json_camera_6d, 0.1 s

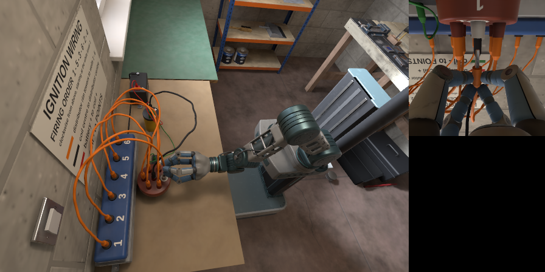R -138 116 759, -98 3 -18, 18 21 -96, 14, tips 0 -19 155, 20 0 156, 0 14 157, -14 0 157. Base. Camera 1715, 14 -54 -83
{"arm": {"position": [-0.138, 0.116, 0.759], "rotation": [-0.007, 0.976, 0.216, 0.183, 0.214, -0.960], "gripper": 0.014, "thumb": [0.000, -0.019, 0.155], "index": [0.020, 0.000, 0.156], "middle": [0.000, 0.014, 0.157], "ring": [-0.014, 0.000, 0.157]}, "base": [0.000, 0.000, 0.000]}

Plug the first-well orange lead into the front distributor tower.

{"arm": {"position": [-0.138, 0.116, 0.759], "rotation": [-0.008, 0.976, 0.216, 0.183, 0.214, -0.960], "gripper": 0.000, "thumb": [0.000, -0.001, 0.145], "index": [-0.009, 0.000, 0.138], "middle": [0.000, -0.017, 0.135], "ring": [0.017, 0.000, 0.136]}, "base": [0.000, 0.000, 0.000]}
